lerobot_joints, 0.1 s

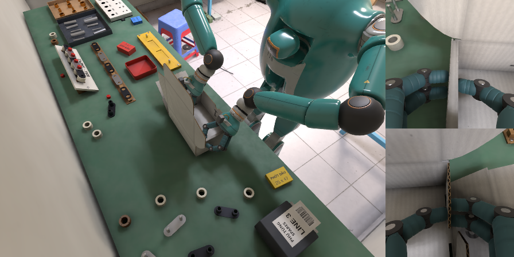R joints 98 45 -99 105 -129 71 10, 547 -120 40, 57 -14 -81, -12 -99 9, 0, tips 0 -9 129, 12 6 131, -12 5 131. L joints 91 47 -99 110 -157 68 15, 571 101 43, 79 -2 -62, -5 -100 -3, 8, tips 0 16 129, 12 -8 131, -12 -8 130. Torso joints 477. Base. Camera 842 424 751, -32 -48 -82, -83 56 -1
{"right_j1.pos": 97.7, "right_j2.pos": 45.2, "right_j3.pos": -99.0, "right_j4.pos": 105.5, "right_j5.pos": -129.1, "right_j6.pos": 71.5, "right_j7.pos": 10.3, "right_grip.pos": 0, "right_thumb_x.pos": 0.0, "right_thumb_y.pos": -9.3, "right_thumb_z.pos": 129.2, "right_index_x.pos": 11.5, "right_index_y.pos": 6.2, "right_index_z.pos": 131.2, "right_middle_x.pos": -11.5, "right_middle_y.pos": 4.8, "right_middle_z.pos": 130.7, "left_j1.pos": 90.7, "left_j2.pos": 46.8, "left_j3.pos": -98.9, "left_j4.pos": 109.8, "left_j5.pos": -156.9, "left_j6.pos": 68.5, "left_j7.pos": 15.3, "left_grip.pos": 6, "left_thumb_x.pos": 0.0, "left_thumb_y.pos": 16.4, "left_thumb_z.pos": 129.2, "left_index_x.pos": 11.5, "left_index_y.pos": -8.2, "left_index_z.pos": 130.6, "left_middle_x.pos": -11.5, "left_middle_y.pos": -8.4, "left_middle_z.pos": 129.9, "t1.pos": 476.5, "forward.pos": 0.0, "left.pos": 0.0, "turn_left.pos": 0.0}

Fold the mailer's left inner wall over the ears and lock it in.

{"right_j1.pos": 97.5, "right_j2.pos": 44.9, "right_j3.pos": -99.2, "right_j4.pos": 105.0, "right_j5.pos": -128.8, "right_j6.pos": 71.2, "right_j7.pos": 9.7, "right_grip.pos": 0, "right_thumb_x.pos": 0.0, "right_thumb_y.pos": 7.7, "right_thumb_z.pos": 115.2, "right_index_x.pos": 11.5, "right_index_y.pos": -8.4, "right_index_z.pos": 123.9, "right_middle_x.pos": -11.5, "right_middle_y.pos": -10.3, "right_middle_z.pos": 119.7, "left_j1.pos": 90.2, "left_j2.pos": 46.5, "left_j3.pos": -99.1, "left_j4.pos": 110.4, "left_j5.pos": -159.6, "left_j6.pos": 69.9, "left_j7.pos": 16.5, "left_grip.pos": 3, "left_thumb_x.pos": 0.0, "left_thumb_y.pos": 14.7, "left_thumb_z.pos": 128.8, "left_index_x.pos": 11.5, "left_index_y.pos": -5.8, "left_index_z.pos": 129.6, "left_middle_x.pos": -11.5, "left_middle_y.pos": -7.1, "left_middle_z.pos": 129.9, "t1.pos": 476.3, "forward.pos": 0.0, "left.pos": -0.1, "turn_left.pos": 0.0}
